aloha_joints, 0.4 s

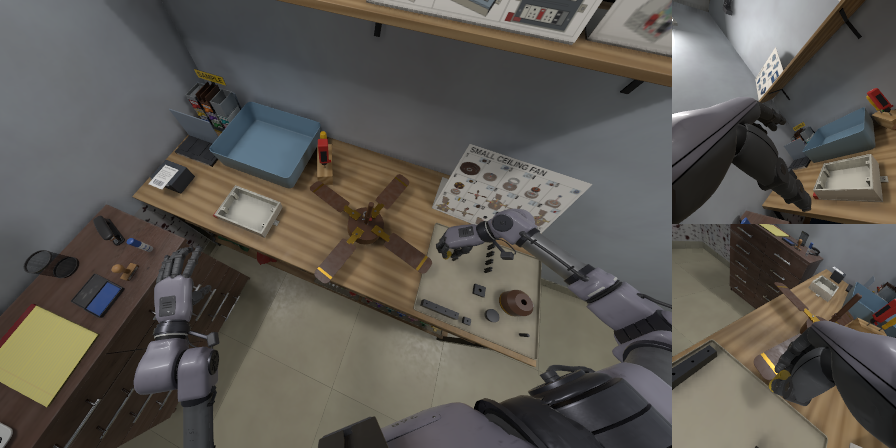R joints -21 64 101 94 -64 -60, 304 -458 163, -19 0 -98, 47 88 -9, 11, tips 16 33 124, 21 57 125, 5 62 125, -11 54 122, -30 55 110. L joints -25 17 131 12 -23 4, 448 280 328, 70 -12 -71, -70 12 -71, 96, tips 15 12 123, 26 -105 124, 5 -106 125, -16 -106 122, -40 -102 103. Torso joints 625. Base. Head -18 66. Camera 217 -18 915, 39 -13 -91, -31 -95 0
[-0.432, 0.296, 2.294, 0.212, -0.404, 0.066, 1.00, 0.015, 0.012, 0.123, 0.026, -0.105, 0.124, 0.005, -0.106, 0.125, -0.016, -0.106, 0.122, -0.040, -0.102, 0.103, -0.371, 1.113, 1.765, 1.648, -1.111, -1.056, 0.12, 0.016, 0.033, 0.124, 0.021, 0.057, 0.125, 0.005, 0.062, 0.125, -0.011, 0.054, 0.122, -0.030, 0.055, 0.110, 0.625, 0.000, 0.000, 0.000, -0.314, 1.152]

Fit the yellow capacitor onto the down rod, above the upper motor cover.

[-0.431, 0.297, 2.293, 0.210, -0.404, 0.069, 1.00, 0.015, 0.012, 0.123, 0.026, -0.105, 0.124, 0.005, -0.106, 0.125, -0.016, -0.106, 0.122, -0.040, -0.102, 0.103, -0.095, 1.011, 1.813, 1.480, -1.330, -0.811, 0.00, 0.016, 0.039, 0.122, 0.021, 0.053, 0.124, 0.005, 0.058, 0.123, -0.012, 0.054, 0.122, -0.030, 0.056, 0.110, 0.625, 0.000, 0.000, 0.000, -0.312, 1.152]
